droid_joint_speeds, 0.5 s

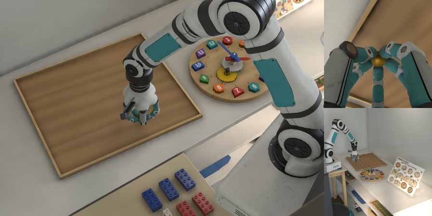R joints -10 29 115 0 36 50, 529 82 67, 0 0 -100, 77 -64 0, 21, tips 0 -17 146, 17 -6 146, 12 15 146, -11 16 146, -17 -5 146. Torso joints 625. Base. Camera -101 772 1316, 38 -48 -79, -77 -64 2

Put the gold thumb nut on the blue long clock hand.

[0.44, -0.15, 0.16, 0.02, -0.01, -1.98, 0.96, 0.000, 0.000, 0.000, 0.000, 0.000, 0.000, 0.000, 0.000, 0.000, 0.000, 0.000, 0.000, 0.000, 0.000, 0.000, 0.000, 0.000, 0.000, 0.000]
